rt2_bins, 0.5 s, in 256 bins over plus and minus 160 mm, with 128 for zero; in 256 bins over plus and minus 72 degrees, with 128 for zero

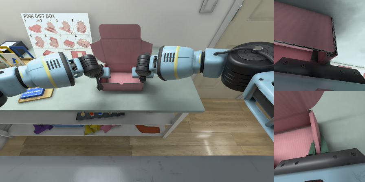R 649 -32 824, 51 0 -86, 0 -100 0, 10. L 650 198 823, 52 0 -86, 0 100 0, 9. Base. Head 0 53. Camera 193 0 1286, 60 0 -80, 0 -100 0

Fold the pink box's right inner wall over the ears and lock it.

0 134 134 129 128 128 129 198 133 134 130 128 129 128 200 128 128 128 128 128
